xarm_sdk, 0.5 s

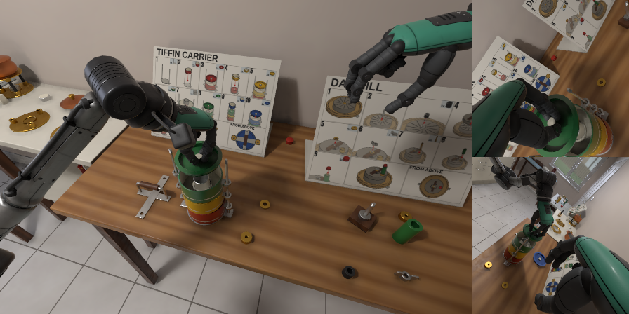R 426 -220 349, 4 25 -97, 17 95 26, 50, tips 15 14 124, 23 79 125, 6 79 125, -10 40 66, -21 39 59. L 438 75 208, 4 5 -100, -73 68 1, 8, tips 15 -34 124, 23 -53 125, 6 -61 125, -10 -43 56, -22 -42 51. Base. Head 0 42. Camera 112 0 542, 70 0 -72, 0 -100 0
right.set_servo_cartesian([426.2, -220.4, 349.5, 165.1, -0.4, 170.2])
right.set_gripper_position(439)
right.move_thumb(15.0, 14.2, 123.9)
right.move_index(23.3, 78.8, 125.1)
right.move_middle(6.2, 78.9, 125.1)
right.move_ring(-9.9, 39.9, 66.2)
right.move_little(-21.4, 38.9, 59.3)
left.set_servo_cartesian([438.3, 74.6, 207.7, 179.7, 3.8, -132.9])
left.set_gripper_position(67)
left.move_thumb(15.2, -34.4, 124.5)
left.move_index(23.1, -52.5, 125.0)
left.move_middle(5.9, -61.3, 125.5)
left.move_ring(-10.0, -43.0, 55.9)
left.move_little(-21.8, -42.2, 50.8)
base.move(0.0, 0.0, 0.0)
head.move(0.0, 42.1)

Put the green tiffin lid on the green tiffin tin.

right.set_servo_cartesian([426.1, -220.4, 349.6, 165.1, -0.4, 170.2])
right.move_thumb(14.9, 14.2, 123.8)
right.move_middle(6.1, 79.8, 125.2)
right.move_ring(-9.9, 39.8, 66.2)
right.move_little(-21.2, 38.9, 59.3)
left.set_servo_cartesian([438.0, 75.0, 188.0, 180.0, 3.7, -134.0])
left.set_gripper_position(0)
left.move_thumb(14.2, -42.4, 122.5)
left.move_index(23.1, -50.5, 125.0)
left.move_middle(5.8, -55.6, 123.3)
left.move_ring(-10.1, -43.2, 55.8)
left.move_little(-21.4, -42.2, 50.8)
base.move(0.2, 0.1, 0.0)
